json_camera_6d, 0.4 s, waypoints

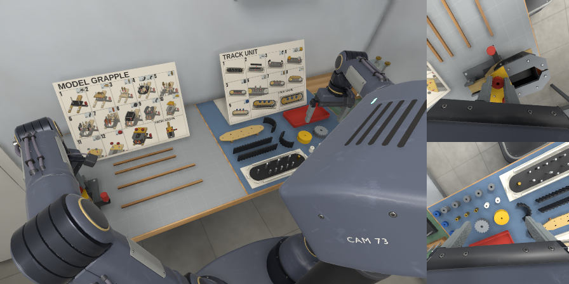R 404 -86 901, -4 68 73, -100 1 -7, 110. L -388 138 704, -3 68 73, -12 73 -68, 22. Base. Camera 749, 4 -68 -73
{"right": {"position": [0.404, -0.086, 0.901], "rotation": [0.055, 0.734, -0.677, -0.998, 0.014, -0.066], "gripper": 0.110}, "left": {"position": [-0.388, 0.138, 0.704], "rotation": [0.992, 0.113, -0.060, -0.123, 0.725, -0.677], "gripper": 0.022}, "base": [0.000, 0.000, 0.000]}

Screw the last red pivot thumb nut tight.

{"right": {"position": [0.404, -0.086, 0.901], "rotation": [0.055, 0.734, -0.677, -0.998, 0.013, -0.067], "gripper": 0.110}, "left": {"position": [-0.387, 0.138, 0.703], "rotation": [0.496, 0.646, -0.580, -0.868, 0.343, -0.360], "gripper": 0.000}, "base": [0.000, 0.000, 0.000]}
